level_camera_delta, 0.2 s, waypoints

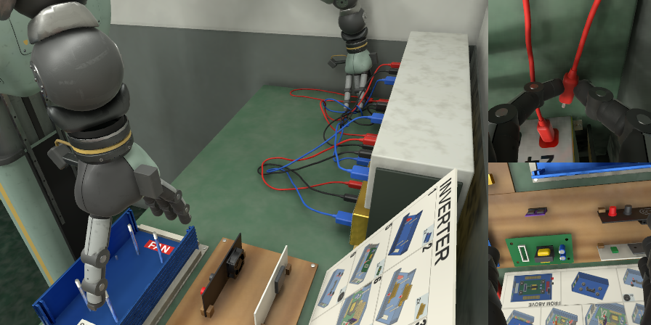R -158 352 337, 0 100 0, 42 0 91, 126, tips 0 -75 145, 23 74 147, 0 74 147, -23 74 147. L 336 540 1105, 23 97 -9, 57 -6 82, 7, tips 0 13 144, 23 -94 137, 0 -12 146, -23 -99 132. Base. Camera 567, -4 57 82, 100 7 0

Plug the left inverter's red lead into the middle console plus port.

R500500500 L494472503501500500493t500468480i500502502m500546463r500508506 B500500500
